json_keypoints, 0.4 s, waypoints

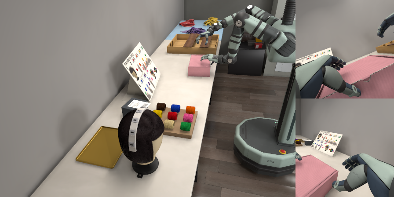R 602 -217 162, 2 71 -71, 93 25 27, 50, tips 13 9 105, 18 72 106, 3 71 105, -10 72 102. L 535 3 92, 55 -50 -67, -82 -15 -56, 73, tips 12 4 105, 18 -82 105, 3 -81 106, -10 -82 102. Base. Camera 378 1671 769, 32 -80 -51, -94 -33 -8
{"right": {"points": [600.1, -302.2, 246.7, 569.6, -225.9, 152.6, 634.2, -208.5, 171.4], "thumb": [12.6, 9.3, 104.5], "index": [17.7, 71.9, 105.7], "middle": [3.5, 71.2, 105.4], "ring": [-10.4, 72.1, 101.9]}, "left": {"points": [468.4, 63.3, 172.3, 496.7, -4.0, 66.4, 572.5, 10.3, 118.3], "thumb": [12.3, 4.0, 104.7], "index": [17.5, -81.8, 105.5], "middle": [3.5, -81.3, 105.6], "ring": [-10.1, -81.8, 102.4]}, "base": [0.0, 0.0, 0.000]}

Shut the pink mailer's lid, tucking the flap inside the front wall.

{"right": {"points": [588.6, -308.3, 254.1, 554.7, -226.5, 165.8, 621.7, -212.1, 181.4], "thumb": [12.8, 8.0, 104.4], "index": [17.4, 70.1, 104.9], "middle": [3.5, 70.2, 105.4], "ring": [-10.4, 70.6, 101.9]}, "left": {"points": [481.8, 64.2, 172.9, 509.9, -3.1, 67.3, 584.5, 10.8, 117.5], "thumb": [13.2, 2.0, 104.8], "index": [17.5, -81.7, 105.5], "ring": [-10.1, -81.8, 102.3]}, "base": [0.3, -0.2, -0.001]}
